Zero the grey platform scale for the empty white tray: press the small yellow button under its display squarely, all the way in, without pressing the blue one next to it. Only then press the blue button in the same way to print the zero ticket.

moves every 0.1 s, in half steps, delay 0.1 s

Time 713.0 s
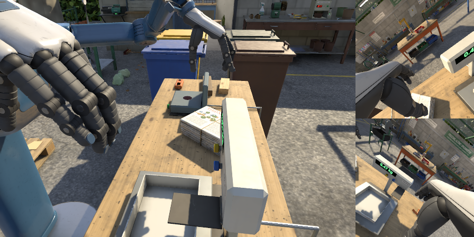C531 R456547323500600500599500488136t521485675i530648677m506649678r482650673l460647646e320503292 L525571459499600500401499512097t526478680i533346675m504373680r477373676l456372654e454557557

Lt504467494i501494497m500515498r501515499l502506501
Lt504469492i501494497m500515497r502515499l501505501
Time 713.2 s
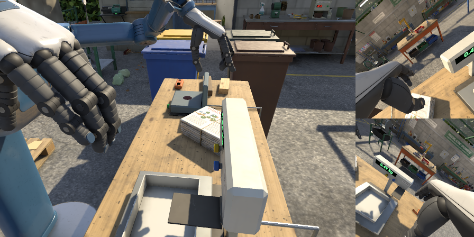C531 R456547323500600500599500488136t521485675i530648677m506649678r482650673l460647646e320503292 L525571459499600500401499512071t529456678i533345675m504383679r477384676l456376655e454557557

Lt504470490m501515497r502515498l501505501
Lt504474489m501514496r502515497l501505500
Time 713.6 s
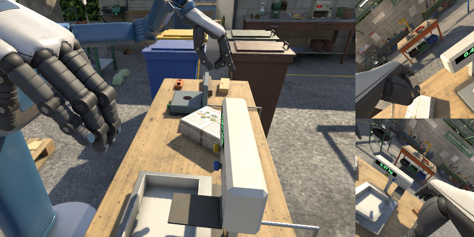C531 R456547323500600500599500488136t521485675i530648677m506649678r482650673l460647646e320503292 L525571459499600500401499512025t534420666i534345674m505402675r480403673l458383656e454557557

Lm501513494r502514495l501505500
Lm501513494r502514495
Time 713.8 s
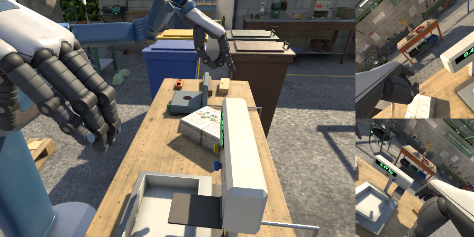C531 R456547323500600500599500488136t521485675i530648677m506649678r482650673l460647646e320503292 L525571459499600500401499512015t535414662i534345674m506411671r481412671l458385656e454557557

Lm500512493r502513494l501504500
L496496505m500512493r502513494l501504499
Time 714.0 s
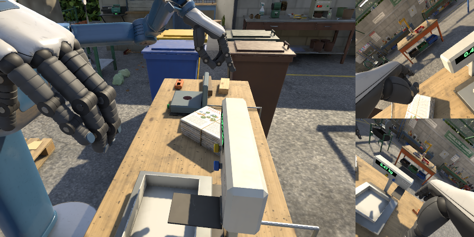C531 R456547323500600500599500488136t521485675i530648677m506649678r482650673l460647646e320503292 L525571459499600500401499512010t535414662i534345674m507419667r482421667l459389656e454557557

Lm500512492r502512493
L496496505m501511492r501512493l501503499
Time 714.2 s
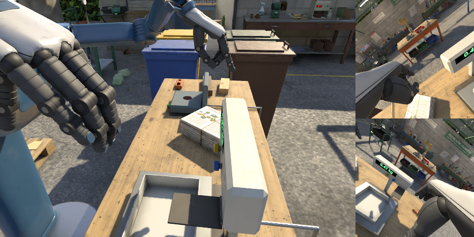C531 R456547323500600500599500488136t521485675i530648677m506649678r482650673l460647646e320503292 L525571459499600500401499512006t535413662i534345674m506427662r484429663l460391656e454557557

Lm501510493r501512492l501502500
Lm501509494r501511492
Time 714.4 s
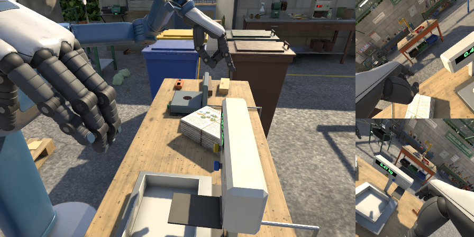C531 R456547323500600500599500488136t521485675i530648677m506649678r482650673l460647646e320503292 L525571460499600500401499512002t535413662i534345674m507434657r484436659l460393655e454557558

Lm500509495r502509492
L494498502m500508495r501506494
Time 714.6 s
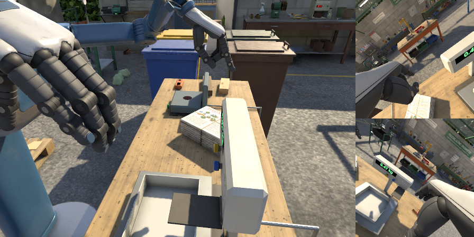C531 R456547323500600500599500488136t521485675i530648677m506649678r482650673l460647646e320503292 L525571460499600500401499512000t535413662i534345674m507440654r485444653l460394655e454557558

L480504499499500496500r501504495
L459514494499500491500r500502495
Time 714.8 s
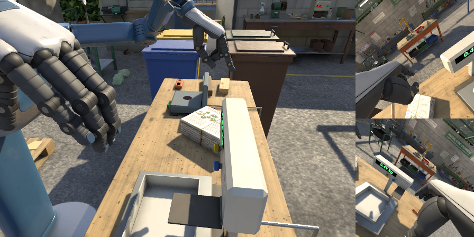C531 R456547323500600500599500488136t521485675i530648677m506649678r482650673l460647646e320503292 L524571459499600500401499512000t535413662i534345674m507445650r486448649l461394655e454557558

L436528486498500487500i500493497r500501496
L421536477497500482500
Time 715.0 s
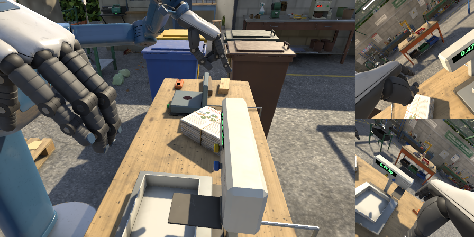C531 R456547323500600500599500488136t521485675i530648677m506649678r482650673l460647646e320503292 L520573458503600500401503512000t535413662i534345674m507446650r486449646l461394655e453559559

L411548462498500480500
L408556452497500478500i501494497e498540494
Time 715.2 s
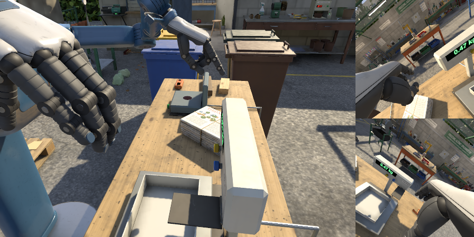C531 R456547323500600500599500488136t521485675i530648677m506649678r482650673l460647646e320503292 L512577455511599499401511512000t535413662i534339672m507446650r486449644l461394655e452563561

L412562440497500478500i501494497e503542476
L420564434497500478500i501494497e507542461
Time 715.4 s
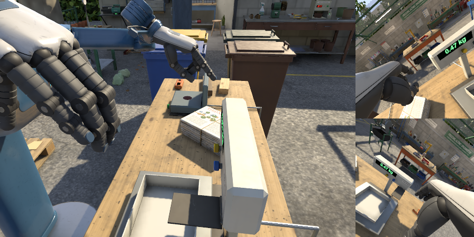C531 R456547323500600500599500488136t521485675i530648677m506649678r482650673l460647646e320503292 L504582450519598497403519511001t535413662i534336671m507446649r486449644l461394655e452567562

L429568425498502480500i500494497e510544444
L437568420498502480500i500494497e512544436
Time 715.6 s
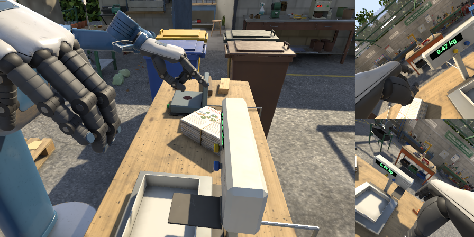C531 R456547323500600500599500488136t521485675i530648677m506649678r482650673l460647646e320503292 L497589443528596496405528511003t535413662i535332669m507446649r486449644l461394655e453571559

L446566416498500480500i500494496e512540423
L454568413497500478500i501494496
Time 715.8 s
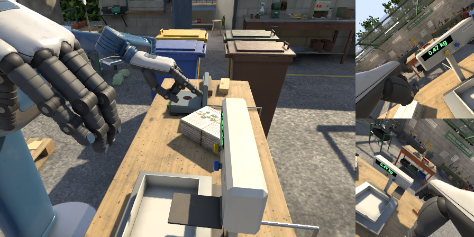C531 R456547323500600500599500488136t521485675i530648677m506649678r482650673l460647646e320503292 L491596434535594496407535511004t535413662i534329667m507446649r486449644l461394655e454575552

L464568410498500480500i501494496
L472568407498500480500i501493495e502544408
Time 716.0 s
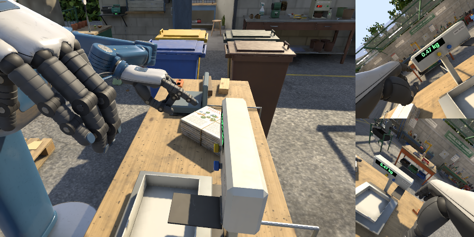C531 R456547323500600500599500488136t521485675i530648677m506649678r482650673l460647646e320503292 L487602425542591495410542510006t535413662i535325664m507446649r486449644l461394655e455579544

L481566406498500480500i501494495e499536408
L488564406498500480500i501494495e495536409
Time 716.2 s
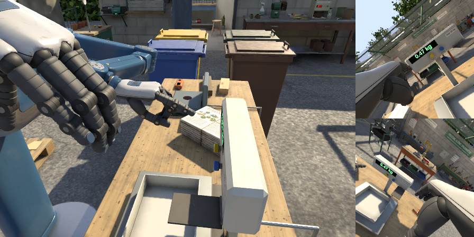C531 R456547323500600500599500488136t521485675i530648677m506649678r482650673l460647646e320503292 L485609415548587495413549510008t535413662i535321661m507446649r486449644l461394655e455584534

L499558411496500481500i501492493e491532414
L508554417496502483500i501490492e489530420
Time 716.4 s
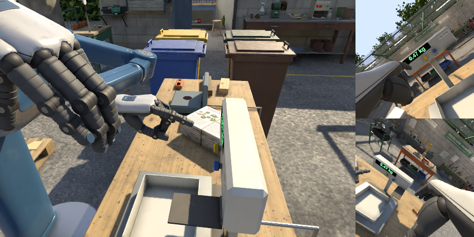C531 R456547323500600500599500488136t521485675i530648677m506649678r482650673l460647646e320503292 L485616406554584495417555510010t535413662i536318658m507446649r486449644l461394655e455587525

L516544428497502485500i501490491e489522435
L521538442496502488500i501490491e488518445
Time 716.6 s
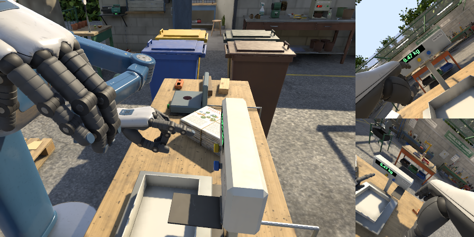C531 R456547323500600500599500488136t521485675i530648677m506649678r482650673l460647646e320503293 L487621397559581494420559509014t535414662i537311652m507446649r486449644l461394655e454590516

R498496504 L525526456496500491500i501491491
L526518467i501491491
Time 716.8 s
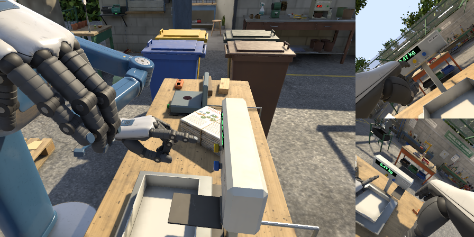C531 R456547323500600500599500488136t521485675i530648677m506649678r482650673l460647646e320502293 L489624391562578493423563509017t535414662i537305647m507446649r486449644l461394655e453591510

L524508478i500493492
L522502490499502498500i500496495
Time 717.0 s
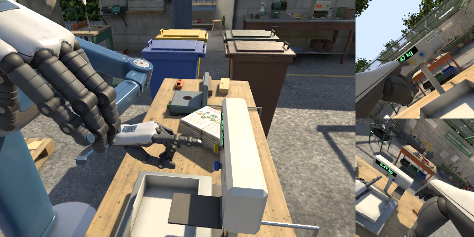C531 R456547323500600500599500488136t521485675i530648677m506649678r482650673l460647646e320502293 L492626387563577493423564509019t535414662i538299641m507446649r486449644l461394655e452592507

L516498499
L511498502
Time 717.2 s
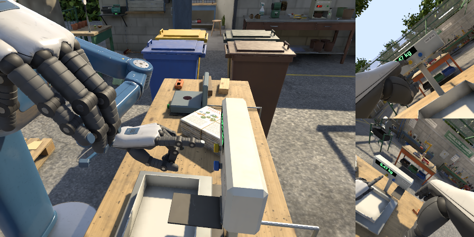C531 R456547323500600500599500488136t521485675i530648677m506649678r482650673l460647646e320502293 L494627386564577493424564509021t535414662i538297638m507446649r486449644l461394655e452593506

hold
hold
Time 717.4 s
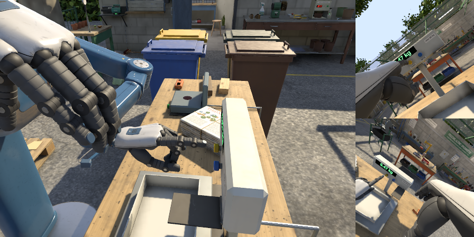C531 R456547323500600500599500488136t521485675i530648677m506649678r482650673l460647646e320502293 L495627386564577493424564509021t535414662i538297638m507446649r486449644l461394655e452593506

hold
Lt500499499
Lt500499498
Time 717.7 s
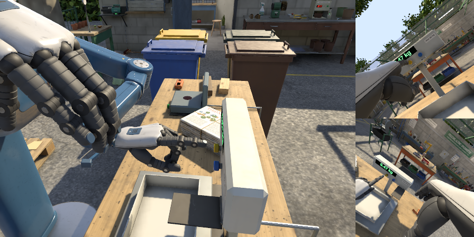C531 R456547323500600500599500488136t521485675i530648677m506649678r482650673l460647646e320503292 L495627386564577493424564509020t535413661i538297638m507446649r486449644l461394655e452593506

L500498500t500500499
L503500498t500500499
L505502497t500500499
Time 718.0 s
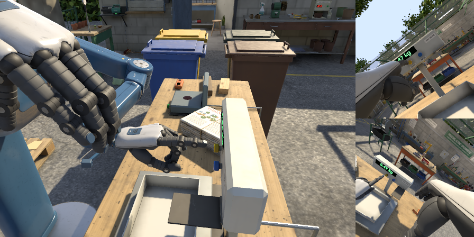C531 R456547323500600500599500488136t521485675i530648677m506649678r482650673l460647646e320503292 L495627386564577493424564509020t535413660i538297638m507446649r486449644l461394655e452593506

L507502495
L505500494
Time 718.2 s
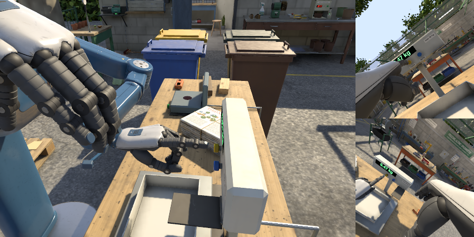C531 R456547323500600500599500488136t521485675i530648677m506649678r482650673l460647646e320503293 L496627385564577493424564509020t535413660i538297638m507446649r486449644l461394655e451593506

L507500495t500499499e499496488
L508498497t500499499e500494490
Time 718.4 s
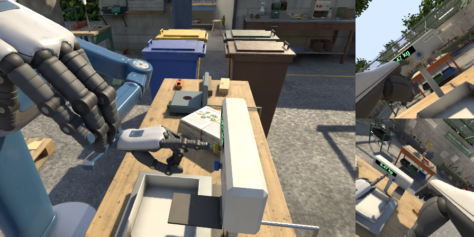C531 R456547323500600500599500488136t521485675i530648677m506649678r482650673l460647646e320503293 L497628384564577493424564509020t535412659i538297638m507446649r486449644l461394655e451593505

L510498500t500499499
L511496502t500499499
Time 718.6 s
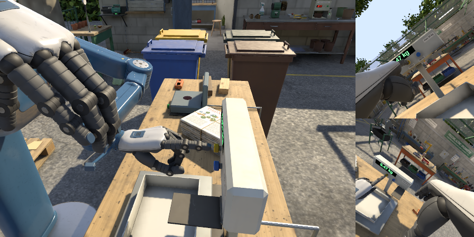C531 R456547323500600500599500488136t521485675i530648677m506649678r482650673l460647646e320502293 L498628384564577493424564509019t535412658i538297638m507446649r486449644l461394655e451592504

L511498502t500499499
L510496500t500499499
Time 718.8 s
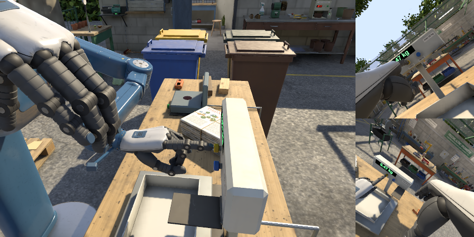C531 R456547323500600500599500488136t521485675i530648677m506649678r482650673l460647646e320503293 L499628384564577493424564509018t535411658i538297638m507446649r486449644l461394655e452592505

L508498502t500499499
L510498500t500499499i501500500
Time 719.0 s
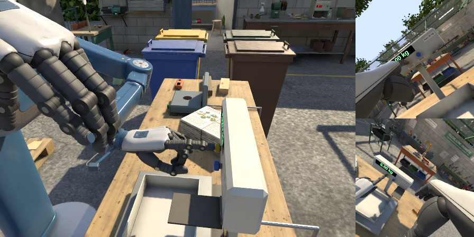C531 R456547323500600500599500488136t521485675i530648677m506649678r482650673l460647646e320503293 L500628384564577493424564509018t535410657i537297638m507446649r486449644l461394655e452592505

L511498502
L513498501i502499499
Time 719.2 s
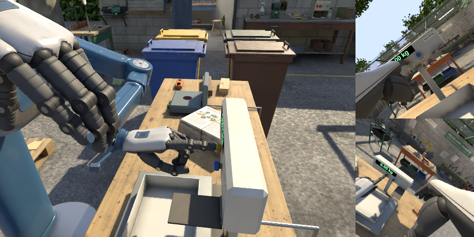C531 R456547323500600500599500488136t521485675i530648677m506649678r482650673l460647646e320503293 L501628383564576492424565509017t535410657i537297638m507446649r486449644l461394655e452592505

L498498504
Li504498498
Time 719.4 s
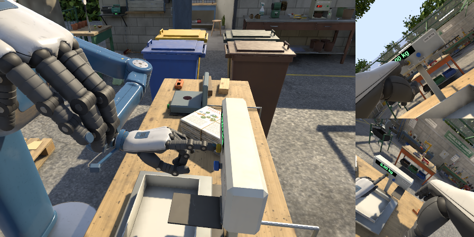C531 R455547323500600500599500488136t521485675i530648677m506649678r482650673l460647646e320502293 L502628383565575492425566509016t535410656i537298639m507446649r486449644l461394655e451592505

Li503497497
hold
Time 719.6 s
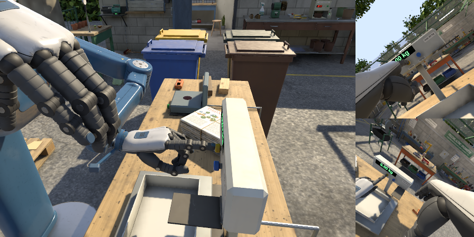C531 R456547323500600500599500488136t521485675i530648677m506649678r482650673l460647646e321502293 L501628384565576492425565509017t535410656i539296637m507446649r486449644l461394655e451593505

Li500499498
Li499496494
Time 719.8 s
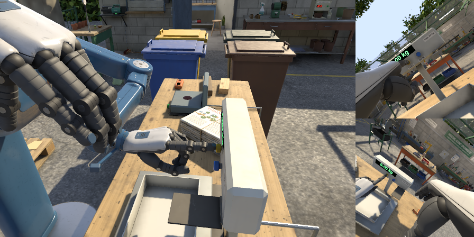C531 R456547323500600500599500488136t521485675i530648677m506649678r482650673l460647646e321502293 L501628384564576492424565509018t535410656i540295636m507446649r486449644l461394655e451593505

L491496504i497496494
L477496506i496498496
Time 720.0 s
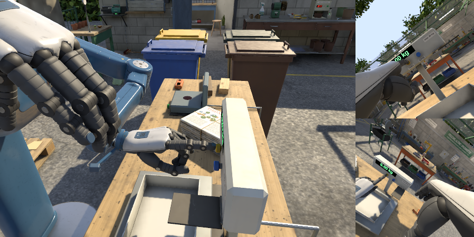C531 R456547323500600500599500488136t521485675i530648677m506649678r482650673l460647646e320503293 L501628384564576492424565509018t535410656i539293634m507446649r486449644l461394655e451593505

L466496497i495502502
L463498475i498505506e492502464
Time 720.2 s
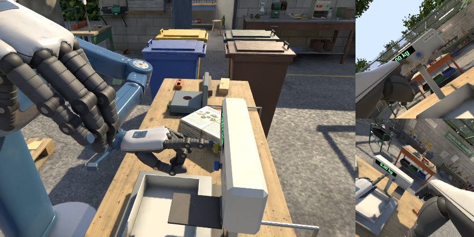C531 R456547323500600500599500488136t521485675i530648677m506649678r482650673l460647646e320503293 L498628384564576492424565509019t535410656i536292632m507446649r486449644l461394655e451593505

L470498453i501504505e482516442
L477498438i503502503e470534433
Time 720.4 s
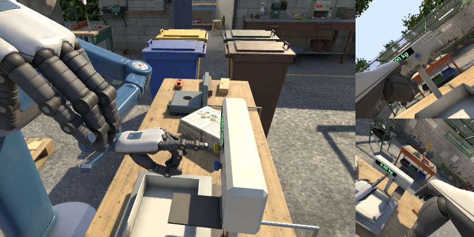C531 R456547323500600500599500488136t521485675i530648677m506649678r482650673l460647646e320503292 L495628381564577492424564509017t535410656i535295636m507446649r486449644l461394655e451594502

L487498439
L498496448
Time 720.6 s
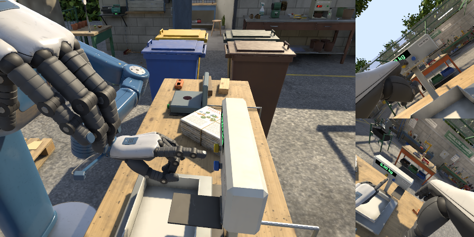C531 R456547323500600500599500488136t521485675i530648677m506649678r482650673l460647646e320502292 L493628374563577493423564509017t535410656i537296637m507446649r486449644l461394655e448596496

L506496467
L505498482
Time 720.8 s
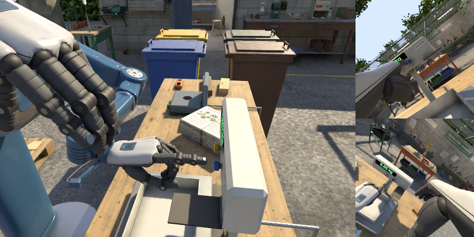C531 R456547323500600500599500488136t521485675i530648677m506649678r482650673l460647646e320502292 L494628369563577493423564509017t535410656i538296637m507446649r486449644l461394655e446598491

L504496495
hold
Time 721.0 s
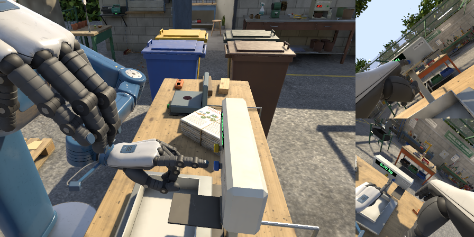C531 R456547323500600500599500488136t521485675i530648677m506649678r482650673l460647646e320502293 L494628367563577493424564509017t535410656i538296637m507446649r486449644l461394655e445598488

hold
hold
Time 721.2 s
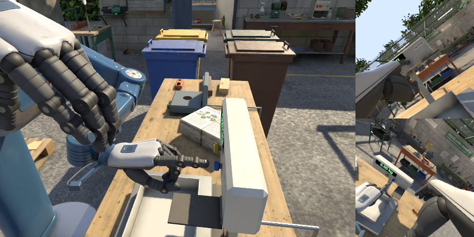C531 R456547323500600500599500488136t521485675i530648677m506649678r482650673l460647646e320502293 L494628367564577493424564509017t535410656i538296637m507446649r486449644l461394655e445598488

hold
L504498502
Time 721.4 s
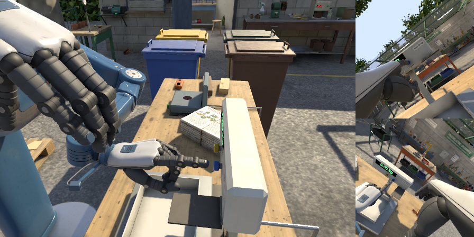C531 R456547323500600500599500488136t521485675i530648677m506649678r482650673l460647646e320502293 L494628367564577493424564509017t535410656i538296637m507446649r486449644l461394655e445598488

L508498502
L511496502
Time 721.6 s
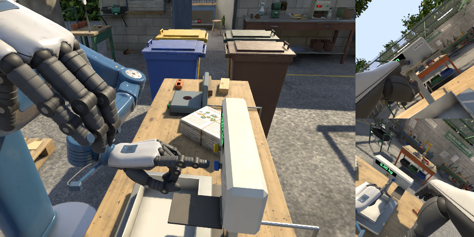C531 R456547323500600500599500488136t521485675i530648677m506649678r482650673l460647646e320502293 L495628367564577493424564509017t535410656i538296637m507446649r486449644l461394655e445598488

L510496500
L508496502
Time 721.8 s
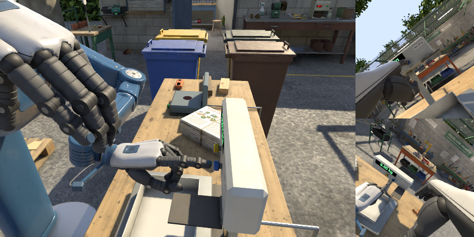C531 R456547323500600500599500488136t521485675i530648677m506649678r482650673l460647646e320502293 L496628367564577493424564509017t535410656i538296637m507446649r486449644l461394655e445598488

L508498502
L510496500i501500500
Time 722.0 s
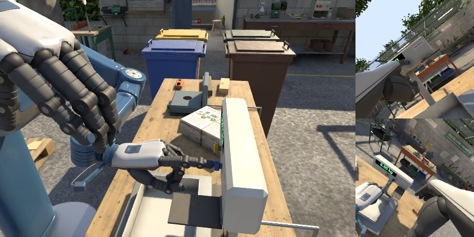C531 R456547323500600500599500488136t521485675i530648677m506649678r482650673l460647646e320502293 L497628366564577493424564509017t535410656i537296637m507446649r486449644l461394655e445597488

L511496502i501500500
L511496502i502500500
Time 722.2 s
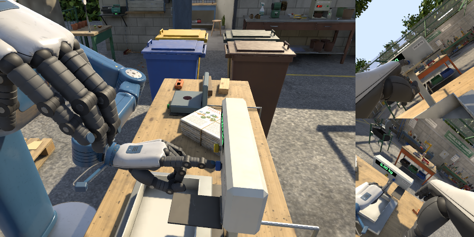C531 R456547323500600500599500488136t521485675i530648677m506649678r482650673l460647646e320502293 L499628366564577492424564509017t535410656i537297638m507446649r486449644l461394655e445597488

L514498503
L498498504
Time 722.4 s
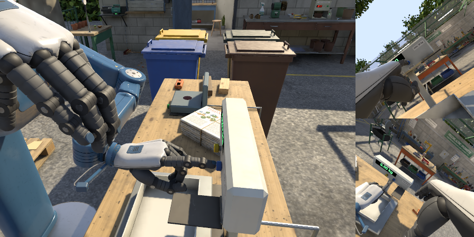C531 R455547323500600500599500488136t521485675i530648677m506649678r482650673l460647646e320502293 L499628366565576492425565509016t535410656i537298639m507446649r486449644l461394655e445597488

Li503499499
Li502498498
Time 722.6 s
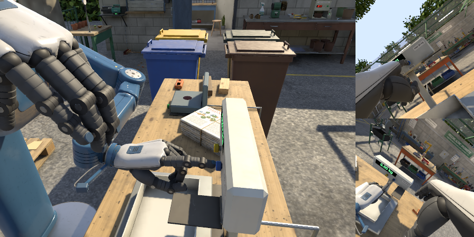C531 R455547323500600500599500488136t521485675i530648677m506649678r482650673l460647646e320502293 L499628366565575492425566509016t535410656i538297639m507446649r486449644l461394655e445598488

hold
Li500498498
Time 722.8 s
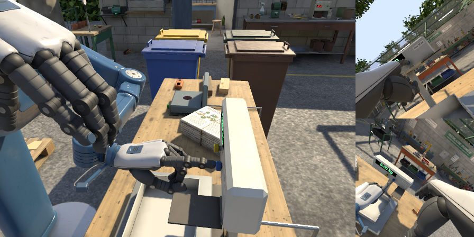C531 R456547323500600500599500488136t521485675i530648677m506649678r482650673l460647646e321502293 L499628366565576492425565509017t535410656i539296638m507446649r486449644l461394655e445598488

Li499498499
L486496505t490545518i493557537m499459525r497458525l500496500
